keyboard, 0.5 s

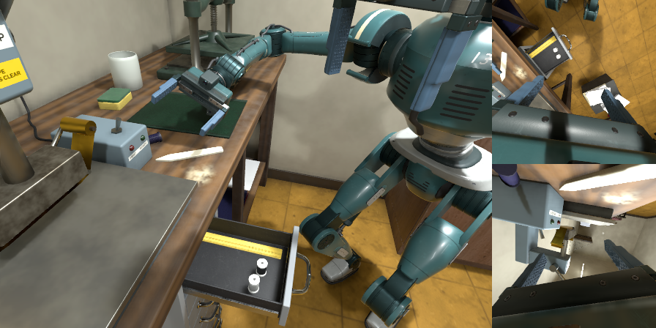R -125 257 518, -44 17 -88, 85 41 -35, 110. L 147 100 305, 0 100 0, 52 0 -86, 110. Camera 672, 2 59 81, 100 -4 0

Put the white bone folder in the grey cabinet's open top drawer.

R> d30 f45 s41 i8 e11 l31
